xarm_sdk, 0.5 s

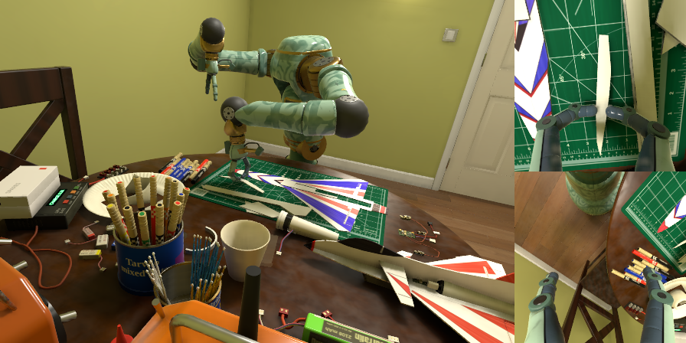R 357 21 178, 0 0 -100, 0 100 0, 83, tips 0 -50 96, 0 49 97. L 345 282 16, -10 14 -99, 81 59 0, 7, tips 0 10 84, 0 -8 85. Camera 600 950 358, -37 -84 -40, -92 37 8
right.set_servo_cartesian([357.4, 20.5, 177.7, -179.8, -0.1, -179.9])
right.set_gripper_position(850)
right.move_thumb(0.0, -49.5, 96.4)
right.move_index(0.0, 49.0, 96.9)
left.set_servo_cartesian([345.1, 282.3, 16.0, 180.0, -9.8, 125.9])
left.set_gripper_position(70)
left.move_thumb(0.0, 10.2, 84.3)
left.move_index(0.0, -7.5, 84.5)

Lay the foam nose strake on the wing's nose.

right.set_servo_cartesian([357.1, 20.3, 177.9, -179.9, -0.1, -179.9])
left.set_servo_cartesian([283.2, 237.3, 12.5, 179.9, -9.8, 134.3])
left.set_gripper_position(0)
left.move_thumb(0.0, 7.2, 82.3)
left.move_index(0.0, -4.6, 83.2)
